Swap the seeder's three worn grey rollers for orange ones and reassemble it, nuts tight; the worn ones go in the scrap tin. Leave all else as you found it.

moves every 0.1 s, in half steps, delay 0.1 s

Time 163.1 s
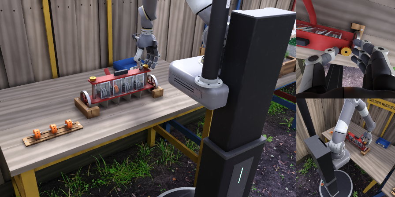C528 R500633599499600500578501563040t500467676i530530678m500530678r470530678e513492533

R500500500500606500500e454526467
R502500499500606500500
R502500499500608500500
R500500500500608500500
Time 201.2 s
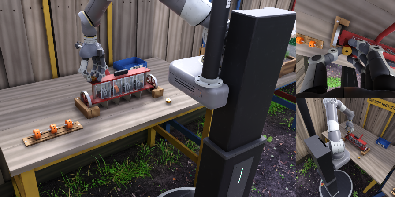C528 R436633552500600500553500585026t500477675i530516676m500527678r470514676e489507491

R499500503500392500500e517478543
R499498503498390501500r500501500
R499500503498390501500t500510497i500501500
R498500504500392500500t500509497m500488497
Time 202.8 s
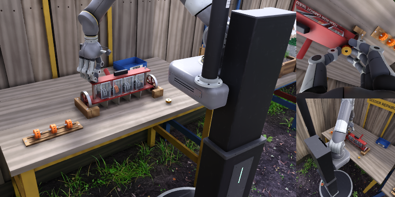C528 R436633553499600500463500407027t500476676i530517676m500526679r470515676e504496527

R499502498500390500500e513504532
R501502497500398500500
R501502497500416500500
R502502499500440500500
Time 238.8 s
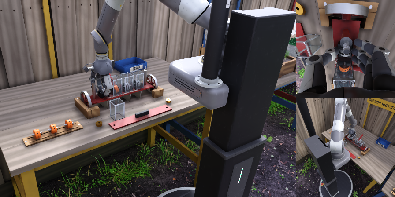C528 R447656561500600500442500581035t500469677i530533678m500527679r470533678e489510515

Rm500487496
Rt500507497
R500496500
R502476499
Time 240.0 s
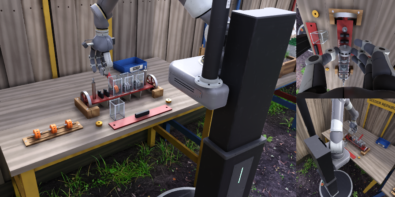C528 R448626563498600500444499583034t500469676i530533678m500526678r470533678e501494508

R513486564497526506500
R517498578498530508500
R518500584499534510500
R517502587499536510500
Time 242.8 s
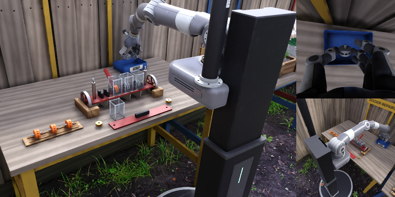C528 R473653690481591537578491562034t500469676i530533678m500526678r470533678e510558574

hold
hold
R501520502503500501500
R505544504
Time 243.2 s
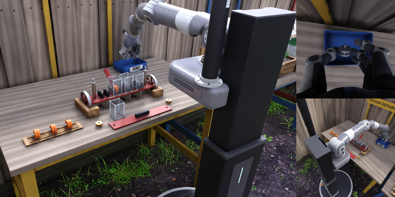C528 R472653690481590538578491562034t500469676i530533678m500526678r470533678e510557573

R505562504
R501564502
R502554499503500501500
R499538498
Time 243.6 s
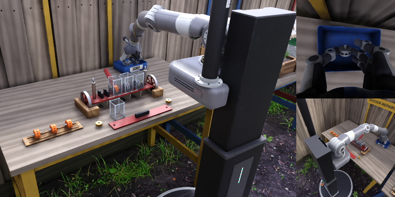C528 R473666690481590539578490562034t500469676i530533678m500526678r470533678e512566575

R499520498
hold
Rt500501500m500499500
Rm500498499r500501501
R500502500498500501500
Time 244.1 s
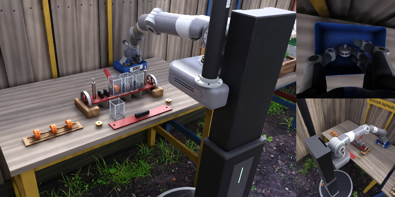C528 R473670690480590540578490562035t500468676i530533678m500527679r470532677e512569575

Rt500501500m500498500r500500501
Rt500500499i500501500m500499500r500501500
Rt500498500i500503500m500501500r500502500
Rt500497500i500504500m500502500r500504500
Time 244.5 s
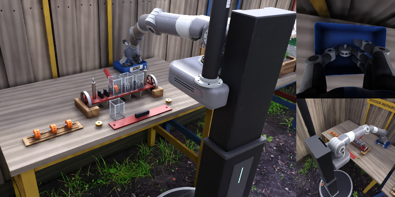C528 R473670690480590539578490562037t500467676i530533678m500527679r470532678e513570575

Ri500501500
Ri500499500r500504500
hold
Rr500504501
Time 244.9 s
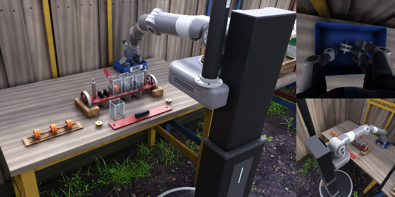C528 R473670690480590539578490562041t500465676i530535678m500529679r470535677e513570575

Rr500503501
R501496502r500503501
R501478502
R500452500t500499500m500503500r500501500
R498424497500498500500m500505499r500497500e478444485
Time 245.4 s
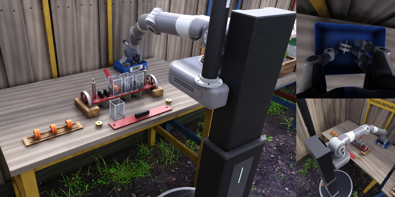C528 R473668690480590539578490562041t500465676i530534678m500529679r470537678e512568575

R498410492499496498500r500496500e478434482
R495412480496492498500t500499500r500497500
R490422462496486498500
R484440440493476495500
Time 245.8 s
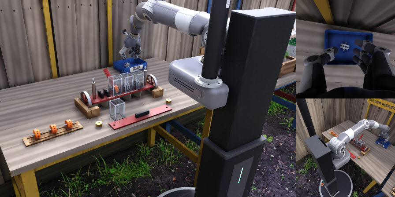C528 R472650688479590538576490564046t500464676i530534678m500534678r470534678e508553572

R475454422492468493500
R474464414491464492500
R474468409491464492500
R471470408491464492500
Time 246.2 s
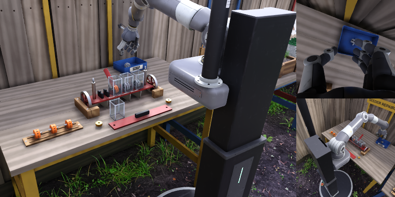C528 R467639672475593529560491579047t500464676i530534678m500534678r470534678e505535564

R471470408490462490500
R471470408491462489500
R471470408492462491500e487458457
R471472404492462491500
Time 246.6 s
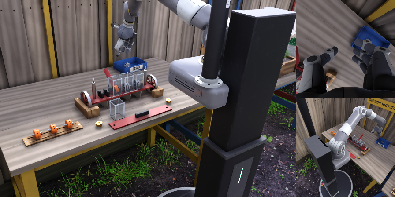C528 R461633652475595517535492593047t500464676i530534678m500534678r470534678e503522555

R469474400493464488500
R467476397495466487500
R466480395496466489500
R468486394497468490500
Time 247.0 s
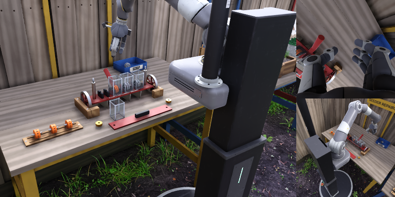C528 R454627631479598507509494599047t500464676i530534678m500534678r470534678e500513544

R469490396497472490500
R468492394497474490500
R465494393498476492500
R465498393498478492500
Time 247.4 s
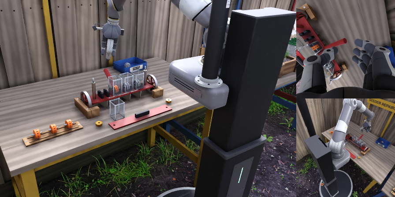C528 R447624607484599502487496599047t500464676i530534678m500534678r470534678e499505532

R468500394498480492500
R468502394501480493500e489488435
R468500394501480493500
R467500392501480493500
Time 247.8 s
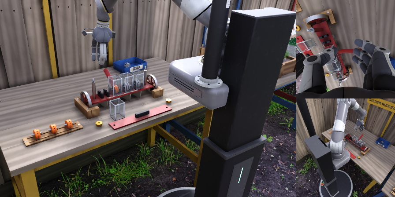C528 R440624584489599500471497596047t500464676i530534678m500534678r470534678e497501518

R468500394499480494500
R468500394499480494500
R468502394502482495500
R468510394502482495500
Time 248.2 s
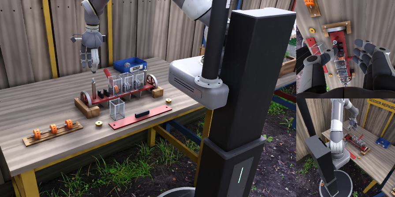C528 R433624561494600499456499590047t500464676i530534678m500534678r470534678e496499506

R469520396502484495500
R469532400502486495500e481522446
R469544405501488497500e479528450
R471556408499492498500e475534456
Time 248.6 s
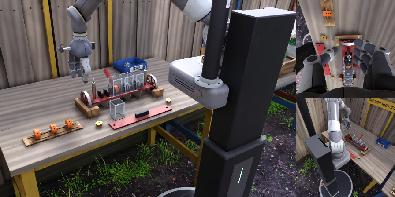C528 R426628538499600500446499584047t500464676i530534678m500534678r470534678e494501494

R473564416499494498500
R476572421
R478578428
R481574435
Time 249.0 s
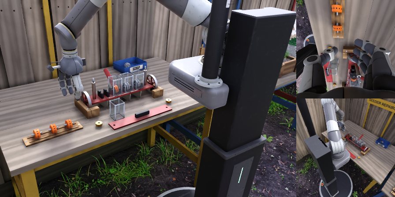C528 R419642519500600500442500581047t500464676i530534678m500534678r470534678e488510485

R483566445
R488550459
R492536470
R496518484
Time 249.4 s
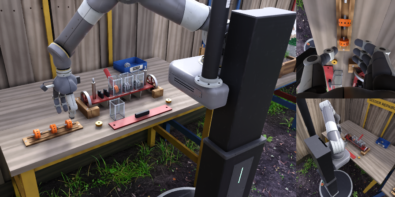C528 R416657507500600500442500581047t500464676i530534678m500534678r470534678e483520479

hold
hold
hold
hold
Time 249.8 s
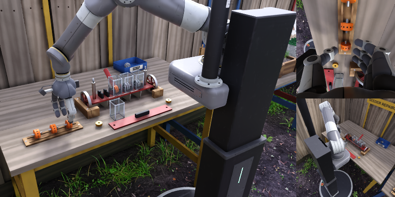C528 R415659505500600500442500581047t500464676i530534678m500534678r470534678e482522478

R502522503t500496500i500504500m500504500r500504500
R503544505t500495500i500505500m500505500r500505500
R502548503
R499538503
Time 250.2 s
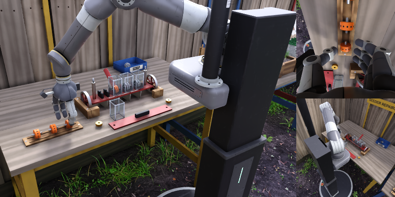C528 R415664505500600500442500581052t500461676i530537678m500537678r470537678e481525479

R502520499
R502506499
hold
hold
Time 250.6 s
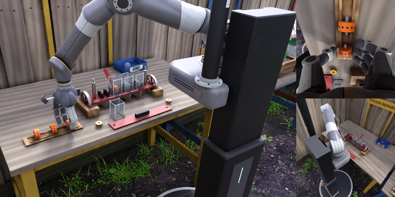C528 R415669505500600500442500581056t500459676i530539678m500539678r470539678e479528480

Rt500510500m500491500
Rm500492501
Rm500492501
Rm500492500
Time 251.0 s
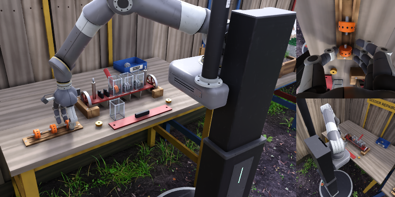C528 R415669505500600500442500581042t500467676i530539678m500532678r470539678e479528480

hold
Rm500495499
Rt500502500m500493499
Rt500504500m500491498
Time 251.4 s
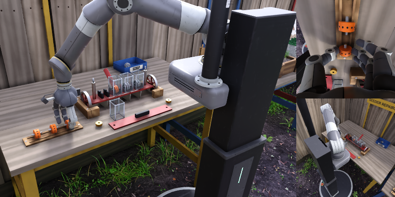C528 R415669505500600500442500581036t500468676i530539678m500527679r470539678e479528480

Rt500505499m500489497
Rt500506499m500489497
Rt500508498m500488497
Rt500509497
R500496500
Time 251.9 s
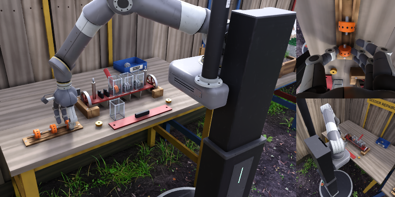C528 R415669505500600500442500581034t500468676i530539678m500525678r470539678e479528480

R500478500
R501454502
R501430502e523456487
R500414500
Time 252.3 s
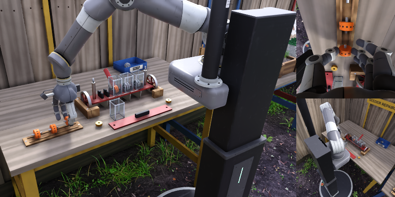C528 R415662505500600500442500581034t500469676i530539678m500526679r470539678e481525480

R500402500
R505398504
R510400517
R517408527
